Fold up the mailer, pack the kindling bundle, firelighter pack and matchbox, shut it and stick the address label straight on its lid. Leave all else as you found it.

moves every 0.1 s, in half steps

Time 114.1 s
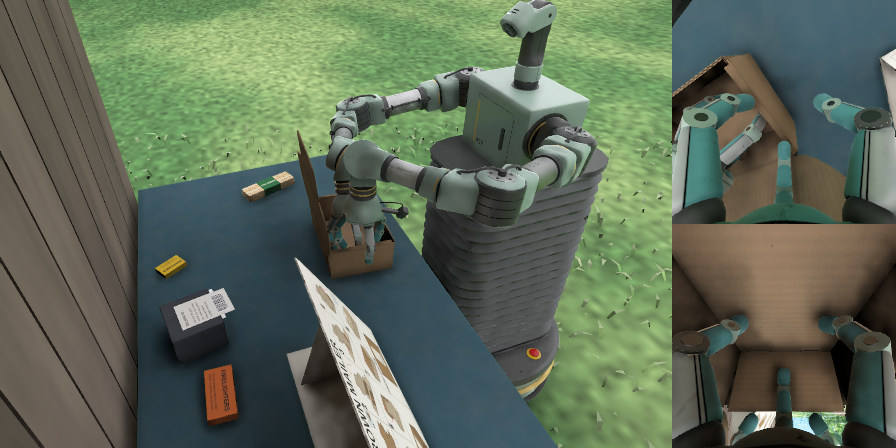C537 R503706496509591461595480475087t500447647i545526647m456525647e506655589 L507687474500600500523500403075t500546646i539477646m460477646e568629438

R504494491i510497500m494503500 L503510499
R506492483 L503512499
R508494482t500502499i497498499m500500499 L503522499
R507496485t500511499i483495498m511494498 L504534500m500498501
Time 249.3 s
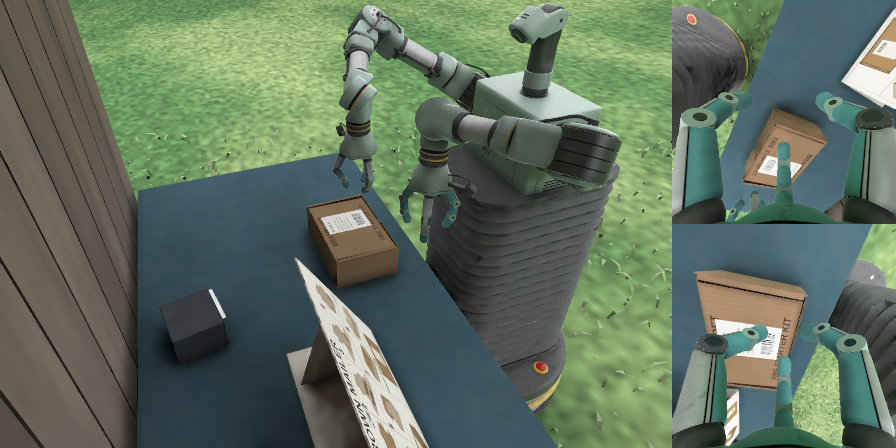C537 R507673527500600500600500494044t500470646i526515647m474515647e519593593 L542664464497599489478488403081t500549647i542476647m458476647e592597420

R503474597500560500500i503502500m497502500 L509496480507486499500t500502500i502499500m498499500
R505474597501560498500t500496500i504503500m496502500 L507496479507486499500
R503472597501560498500t500497500i504502500m497502500 L507496479507484499500t500503500i503498500m497498500
R503472597501560498500t500495500i505503500m496503500 L507498479510484498500
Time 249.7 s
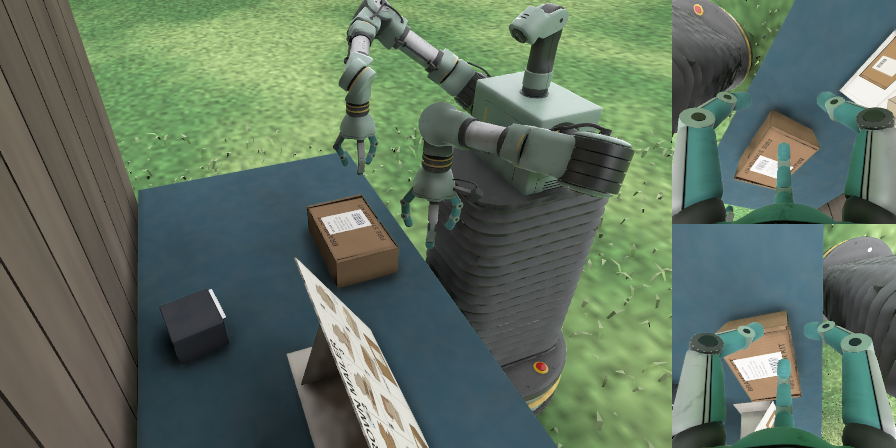C537 R507669544500600499591500458054t500465646i530518647m470517647e523591611 L543664460498600494487493401085t500551647i543475647m456475647e596600417

R503474597502560501500m497502500 L509498480510486498500
R504474595502560501500t500495500i504503500m495503500e530506587 L509496480507486499500
R504474590500556500500i503502500e527514583 L508496482507486499500
R504482562500538500500e518514557 L506496487
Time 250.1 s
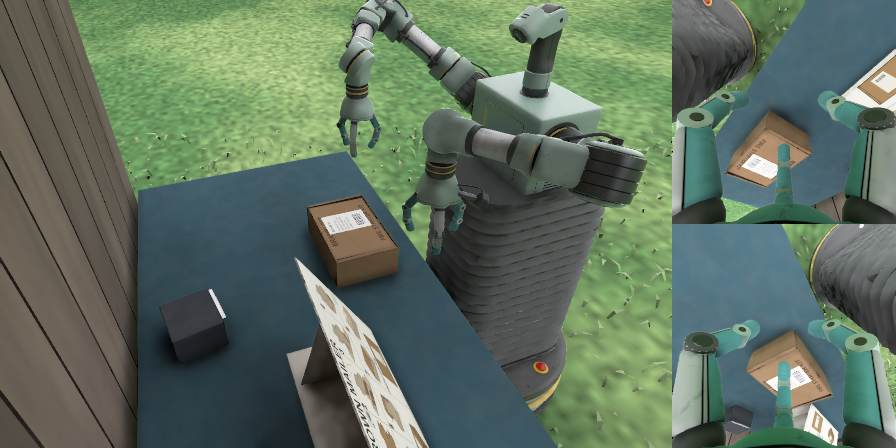C537 R508664561500600500569500427065t500460646i535520647m465520647e529591627 L544664456500600499496499400088t500552647i545474647m455474647e600602414

R503490530
hold
hold
hold
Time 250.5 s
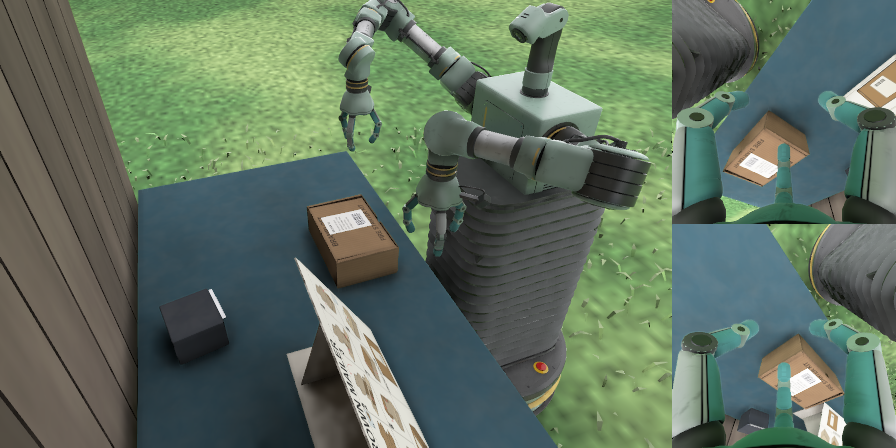C537 R508663565500600500563500422067t500459646i536521647m464521647e530592631 L544664456500600500498500400088t500552647i545474647m455474647e601603413

hold
R504498502500500500500
L503496504
R502498501 L503496504
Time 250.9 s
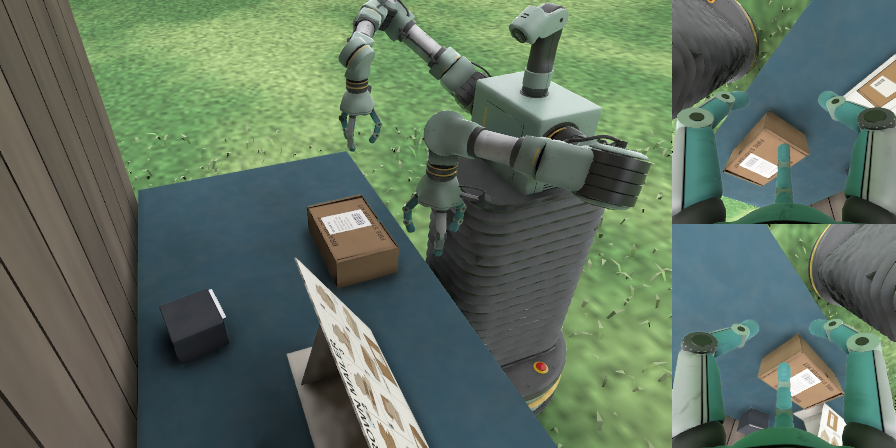C537 R508663565500600500563500422067t500459646i536521647m464521647e530592631 L545663456500600500498500400088t500552647i545474647m455474647e601603413

hold
L504496502
hold
hold
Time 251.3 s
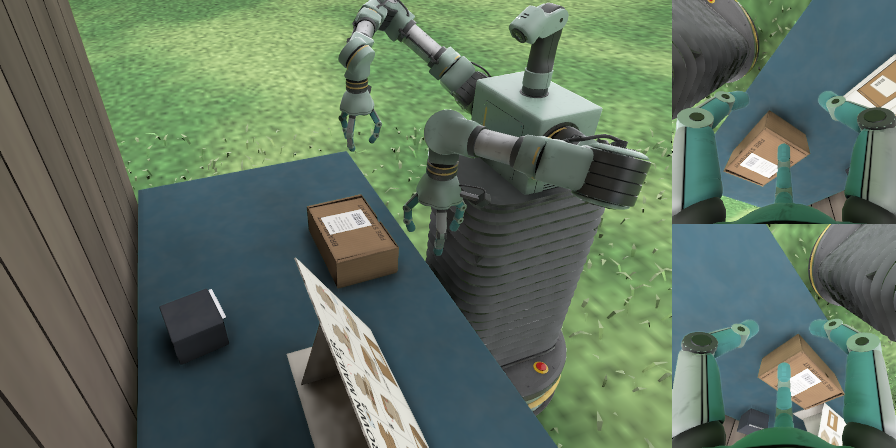C537 R508663565500600500563500422067t500459646i536521647m464521647e530592631 L545663456500600500498500400088t500552647i545474647m455474647e601602413

hold
hold
hold
hold
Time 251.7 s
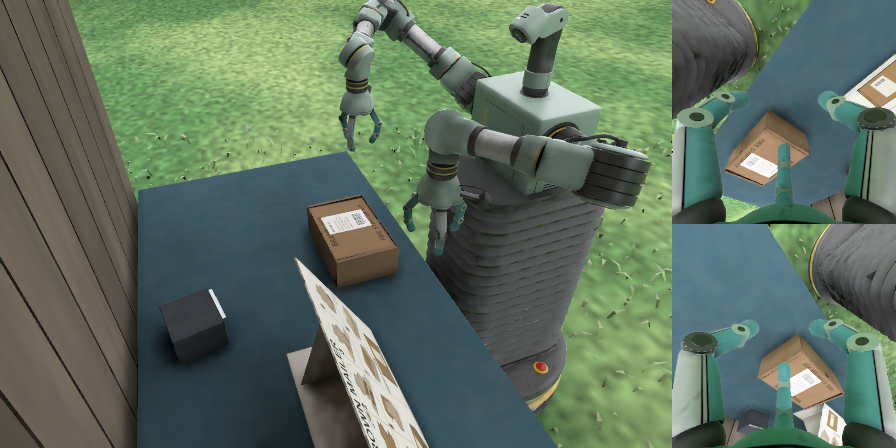C537 R508663565500600500563500422067t500459646i536521647m464521647e530592631 L545663456500600500498500400088t500552647i545474647m455474647e601602413

done
